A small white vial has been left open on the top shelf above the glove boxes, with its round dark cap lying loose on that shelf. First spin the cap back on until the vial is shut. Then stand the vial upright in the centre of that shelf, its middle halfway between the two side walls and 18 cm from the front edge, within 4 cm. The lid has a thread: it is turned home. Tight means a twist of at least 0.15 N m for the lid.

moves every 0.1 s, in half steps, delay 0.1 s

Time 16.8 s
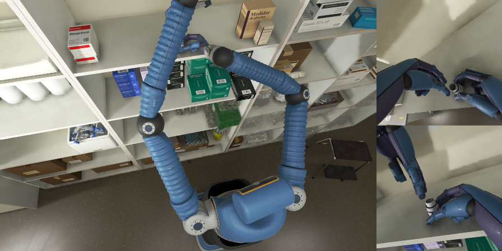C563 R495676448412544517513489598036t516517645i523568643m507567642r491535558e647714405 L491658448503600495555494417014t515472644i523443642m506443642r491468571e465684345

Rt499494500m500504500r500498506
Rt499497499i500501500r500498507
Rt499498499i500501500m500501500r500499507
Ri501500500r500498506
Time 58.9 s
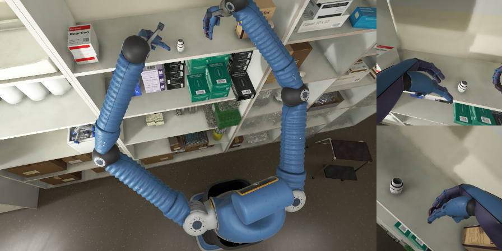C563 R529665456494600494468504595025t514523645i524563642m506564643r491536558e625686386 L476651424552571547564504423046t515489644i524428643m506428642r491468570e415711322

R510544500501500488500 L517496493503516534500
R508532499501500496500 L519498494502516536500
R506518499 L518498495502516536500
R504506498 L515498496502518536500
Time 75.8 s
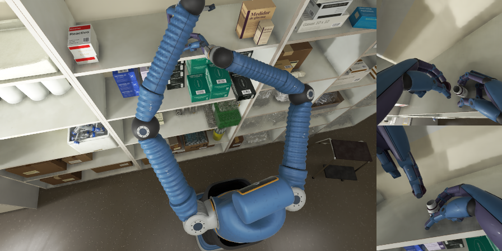C563 R494675448411542519515489598052t515508644i524575642m506575642r491531571e648709402 L491654447494599508556510418025t514478645i524438642m506438641r491464557e460685342

hold
hold
Lt501482500m500507498
R502498497t500502500i500499500m500499500
R502500497t500501500m501500500
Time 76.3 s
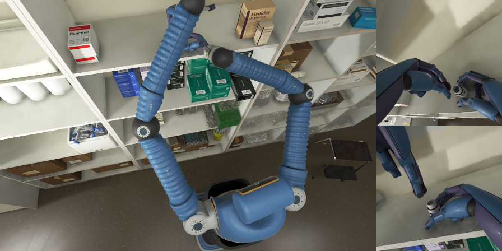C563 R494675448411542519515489598052t515508644i524575642m506575642r491531571e648709402 L491654447494599508556510418025t514478645i524438642m506438642r491464557e460685343

R502504497t500505501i500498500m500498500r500500499
R504502498t500501500i500499500m500499500
Rt500504500i500496500m500496500
Rt500506500i500493500m500493500
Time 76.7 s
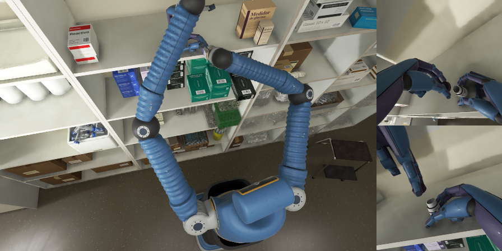C563 R494676448411542519515489598047t515512644i524573642m506573642r491531570e648710402 L491654447494599508556510418024t513478645i524438642m506438642r491464557e460685343

Rt500510500i500491500m500490500r500500501
Rt500511500i500490500m500490500
Rt500501500i500499500m500499500
Rt500507501i499496498m500497498r500500498
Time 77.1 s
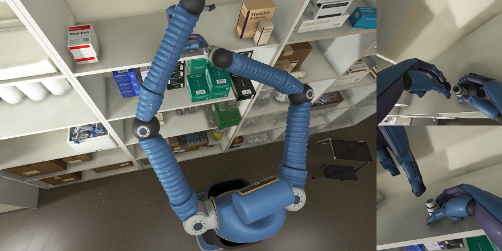C563 R494676448411542519515489598032t515519644i524566643m506565643r491531571e648710402 L491654447494599508556510418024t513478645i524438642m506438642r491464557e460685343

Rt500515501i498493497m500493496r500500496
Rt501519500i498491497m500491496
Ri499490497r500500496
Rt501517499i499489497m499490496r500501496
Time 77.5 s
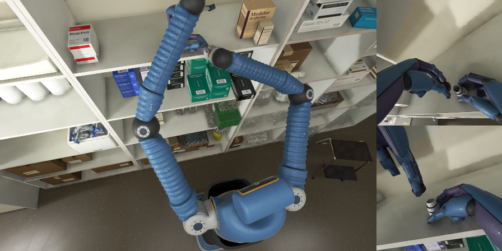C563 R494676448411542519515489598030t515522645i523567642m507566642r491531567e648710402 L491654447494599508556510418024t513478645i524438642m506438642r491464557e460685343

hold
Rt501517500r500501497 Lt503482500i498510497m500508497
Rr500501497
hold
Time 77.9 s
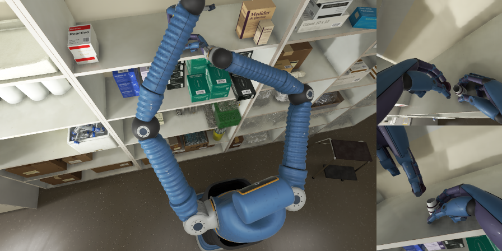C563 R494676448411542519515489598030t515522645i524567642m506566642r491533562e648710402 L491654447494599508556510418025t514478645i524438642m506438642r491464557e460685343

R502496497r500501497 L507504500495500497500
R502494494501500498500 L509512504489500492500
Rr500501498 L511518508485500490500
R502494497501500498500r500502499 L510520507485500490500
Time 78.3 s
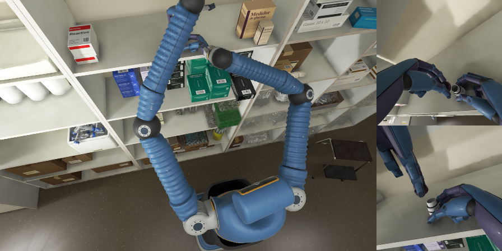C563 R494675447412543519515488598029t515522645i524567642m506566642r491534559e648709402 L492656448498600503556504417025t514478645i524438642m506438642r491464557e463685345

L512514504489500492500e520502517
L507508500492500494500e517496507
hold
hold
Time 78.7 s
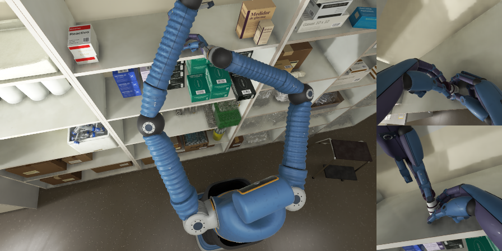C563 R494675448412543519515488598029t515522645i524567642m506566642r491536558e648709402 L494659449504600495556494417025t514478645i524438642m506438642r491464557e465685346

L502496497
hold
hold
hold
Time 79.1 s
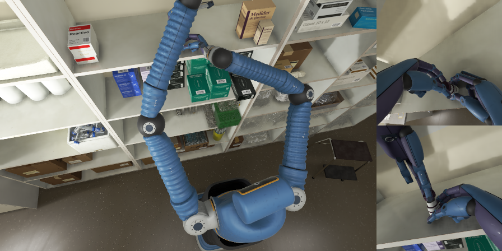C563 R494675447412543519515488598029t515522645i524567642m506566642r491536558e648709402 L494659449504600495556494417025t514478645i524438642m506438642r491464557e465685346

L503498495
L502500494
L501504496
L501506496e497502500
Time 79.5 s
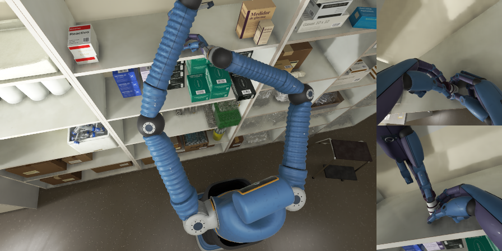C563 R494675448412543519515488598029t515522645i524567642m506566642r491536558e648709402 L494660449503600495556494417025t514478645i524438642m506438642r491464557e464686346

R502496497 L502506497e498498496
L502504497e498496496
L502506497e497500500
L502508497
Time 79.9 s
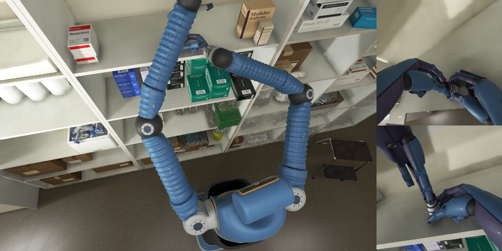C563 R494675447412543519515488598029t515522645i524567642m506566642r491536558e648709402 L494662449503600495556494417025t514478645i524438642m506438642r491464557e463684344

L502510497
R502496497 L502496497
R502496497
hold
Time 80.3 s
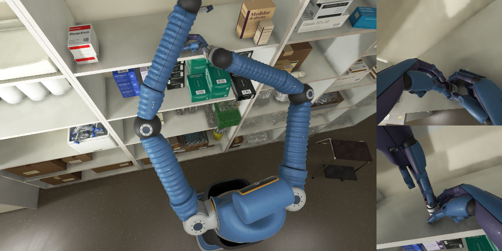C563 R494676447412543519515488598029t514522645i524566642m506566642r491536558e648709402 L494662449503600495556494417025t514478645i524438642m506438642r491465557e462684344

hold
Rt503517500
hold
hold
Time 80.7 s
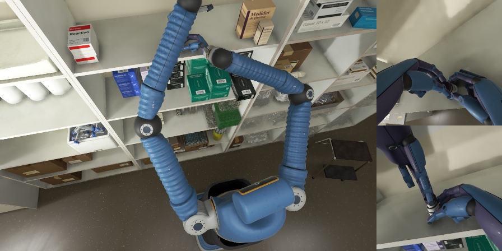C563 R494676447412543519515488598029t514522645i524566642m506566642r491536558e648709402 L494662448503600495556494417025t514478645i524438642m506438642r491464557e462684344

L502494497
L501490496
L501492496
L502500497
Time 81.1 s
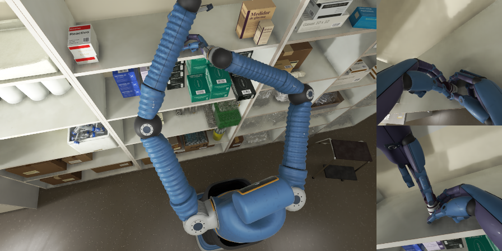C563 R494675447412543519515488598029t515522645i524566642m506565642r491536558e648709402 L493662448504600495556494417025t514478645i524438642m506438642r491464557e463684344

L502506497
L502508497
L502508497
L502508497
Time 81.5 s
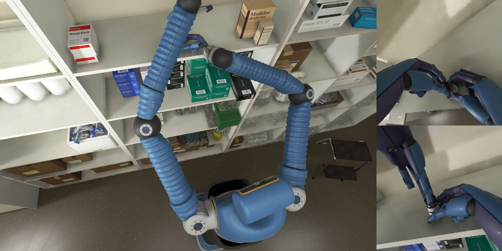C563 R494676447412543519515488598029t515522645i524566642m506565642r491536558e648709402 L494663448503600495556494417025t514478645i524438643m506438642r491464557e461685344

R502496497 L502496497
hold
hold
hold
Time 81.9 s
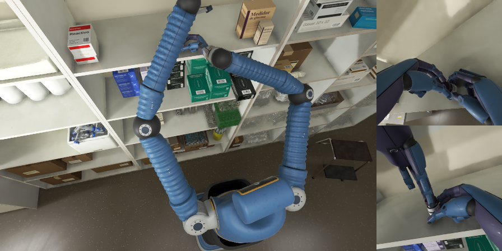C563 R494676447412543519515488598029t515522645i524566642m506566642r491536558e648709402 L493664448504600495556494417025t514478645i524438643m506439642r491464557e461685344

hold
hold
Rm500491497 L502496497502518501500
L502496497502538501500
L501498496500558500500t500482500m500506498
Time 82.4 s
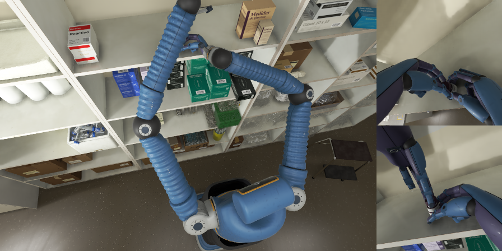C563 R494676447412543519515488598029t515522645i524566642m506566642r491536558e648709402 L494663448503600495548494413025t515478645i524438643m506439642r491464557e459687344

L501498496500576500500e474530513
L498498496500584500500
L500498497501586498500
L502498497501586498500
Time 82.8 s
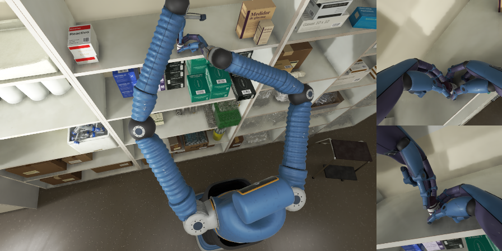C563 R494676447412543519515487598029t515522645i524566642m506566642r491536558e648709402 L493664448499600494496494400024t514477645i524438643m506438643r491464557e454693347

L504498498500584500500e514524532
R507496497 L504498498500584500500
L505496496500584500500
L504498498500586500500t502483499m500508496
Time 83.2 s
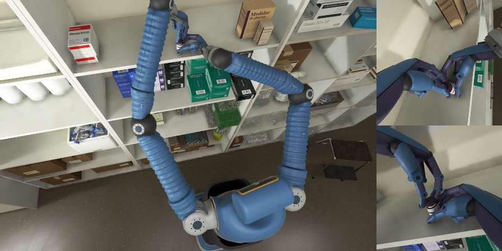C563 R494676447412543519515487598029t515522645i524566642m506566642r491536558e648709402 L492664448496600496438494422024t513477645i524438643m506438643r491465557e458697353

R504498498 L504498498500582500500t502487500i499508498m500506498
L504498498500560500500t501496500i500503499m500502499
L505498496499536502500t499500500i500499500m500499500e560476508
L503498495499524502500t499500500e548468494
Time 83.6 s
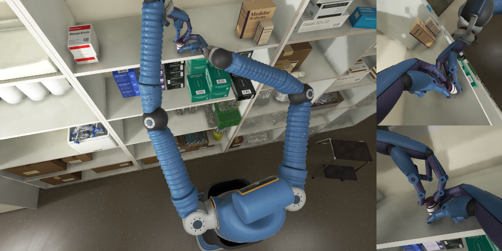C563 R494676448412543519515488598029t515522645i524566642m506566642r491536558e648709402 L492664449495600498408495462026t514478645i524437643m506437643r491465557e471694358

L500496493500518500500t499500501i499500500m500499500e542466488
R501496496 L500496493500506500500t500501501i500500499m500499500
L501498496500492500500t500503500i500498499m500497499
L501500496500476500500t500504500i500497500m500496500
